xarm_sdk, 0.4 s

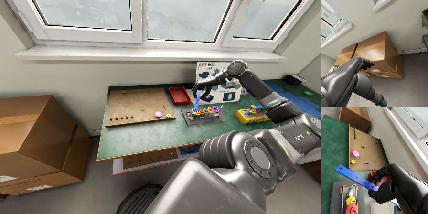R 267 -589 161, 1 0 -100, 93 37 1, 14, tips 15 30 124, 24 59 126, 7 60 125, -10 43 56, -22 41 51. L 450 241 248, 0 0 -100, -100 0 0, 96, tips 15 12 123, 21 -106 124, 4 -106 125, -13 -107 122, -28 -104 102. Base. Head -46 41. Camera 121 -62 559, 42 -54 -73, -71 -70 10
right.set_servo_cartesian([266.7, -589.0, 160.9, 179.7, 0.0, 111.7])
right.set_gripper_position(128)
right.move_thumb(15.4, 30.3, 124.2)
right.move_index(24.2, 59.3, 125.7)
right.move_middle(6.5, 60.1, 124.8)
right.move_ring(-10.0, 43.1, 55.7)
right.move_little(-21.9, 41.5, 50.7)
left.set_servo_cartesian([450.4, 241.0, 248.2, 179.9, 0.0, -90.0])
left.set_gripper_position(850)
left.move_thumb(15.0, 12.0, 123.1)
left.move_index(21.1, -105.7, 124.2)
left.move_middle(4.0, -106.2, 125.3)
left.move_ring(-12.6, -106.9, 121.5)
left.move_little(-28.2, -104.4, 102.2)
base.move(0.0, 0.0, 0.0)
head.move(-45.7, 41.3)

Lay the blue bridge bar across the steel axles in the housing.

right.set_servo_cartesian([235.2, -613.0, 171.5, 179.9, 0.0, 94.2])
right.set_gripper_position(1)
right.move_thumb(18.4, 52.5, 116.0)
right.move_index(22.0, 47.0, 121.1)
right.move_middle(6.1, 51.1, 120.8)
right.move_ring(-10.1, 43.4, 55.6)
right.move_little(-21.3, 41.0, 51.1)
left.set_servo_cartesian([450.2, 241.1, 248.4, 179.9, 0.0, -90.0])
